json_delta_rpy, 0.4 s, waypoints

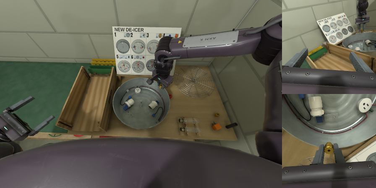R 506 -111 148, 12 -11 -99, 71 70 0, 24. L 284 435 267, 82 -57 -7, -56 -75 -34, 110. Base. Camera 122 5 683, 51 1 -86, 3 -100 0

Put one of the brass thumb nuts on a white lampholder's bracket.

{"right": {"position": {"x": -3.4, "y": 47.2, "z": -33.3}, "rotation": {"roll": -0.3, "pitch": -0.2, "yaw": 7.1}, "grip": 0.01}, "left": {"position": {"x": -0.8, "y": -0.8, "z": 0.6}, "rotation": {"roll": 0.1, "pitch": -0.1, "yaw": 0.0}}, "base": {"forward": -0.2, "left": -0.6, "turn_left": 0.0}}
